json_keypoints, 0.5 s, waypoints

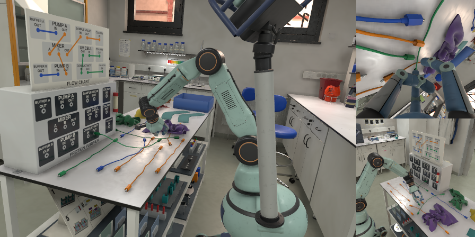R 430 -199 42, 0 -68 -73, 1 -73 68, 31, tips 0 28 102, 18 10 147, -18 10 146. Base. Camera 10 928 455, 27 -93 -25, -95 -29 8
{"arm": {"points": [430.4, -117.6, 130.4, 429.6, -180.6, 25.2, 430.3, -217.8, 59.6], "thumb": [0.0, 28.1, 101.9], "index": [18.5, 10.5, 146.6], "middle": [-17.9, 10.4, 146.5]}, "base": [0.0, 0.0, 0.000]}

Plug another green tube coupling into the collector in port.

{"arm": {"points": [433.9, -114.0, 94.0, 430.9, -177.1, -11.1, 429.9, -214.4, 23.6], "thumb": [0.0, 28.0, 102.5], "index": [18.2, 10.0, 146.5], "middle": [-17.8, 10.3, 146.5]}}
